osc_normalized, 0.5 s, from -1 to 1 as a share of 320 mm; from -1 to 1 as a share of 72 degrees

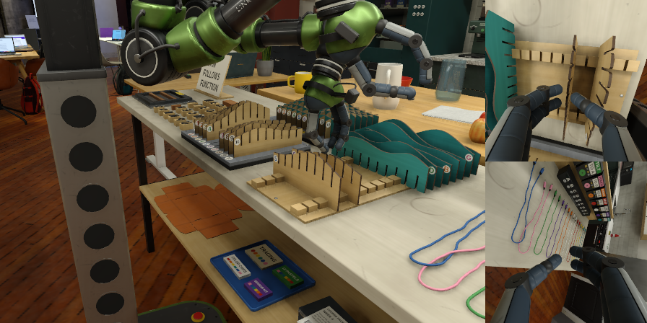R 336 -489 286, 57 -58 -59, 41 -42 81, 12, tips 0 -15 145, 12 14 147, -12 14 147. L 374 -249 112, 18 -6 -98, -97 -14 -17, 12, tips 0 15 145, 12 -14 146, -12 -14 147. Base. Camera -100 -905 381, 35 86 -36, 92 -38 -1

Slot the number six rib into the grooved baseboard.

[0.000, 0.000, 0.000, 0.000, 0.000, 0.000, 0.80, 0.000, 0.000, 0.000, 0.000, 0.000, 0.000, 0.000, 0.000, 0.000, -0.003, 0.000, -0.046, 0.000, 0.000, 0.000, 0.93, 0.000, -0.012, 0.002, 0.000, 0.013, 0.000, 0.000, 0.014, -0.001, 0.000, 0.000, 0.000]
